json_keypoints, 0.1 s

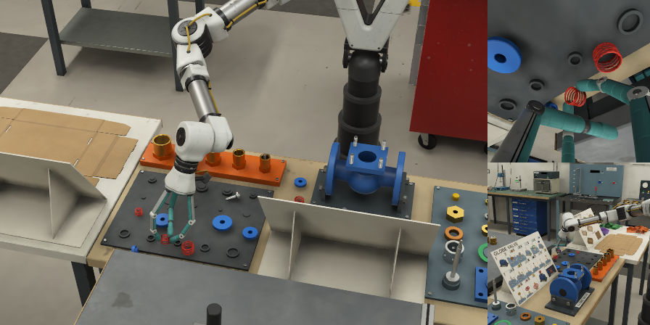R 732 -433 40, 34 -23 -91, 89 38 24, 47, tips 0 54 154, 16 8 200, -16 8 200. Base. Camera 2001 115 1445, -74 -19 -65, -24 97 -2
{"arm": {"points": [691.0, -405.7, 149.4, 702.0, -445.4, 31.8, 761.8, -420.2, 47.9], "thumb": [0.0, 53.6, 154.3], "index": [16.0, 8.5, 199.7], "middle": [-16.0, 8.3, 199.6]}, "base": [0.0, 0.0, 0.000]}

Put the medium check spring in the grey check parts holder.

{"arm": {"points": [686.3, -394.9, 150.5, 697.8, -442.2, 37.7, 743.0, -416.2, 43.6], "thumb": [0.0, 53.2, 154.5], "index": [7.6, 6.8, 197.2], "middle": [-7.5, 6.9, 197.1]}, "base": [0.0, 0.2, 0.000]}
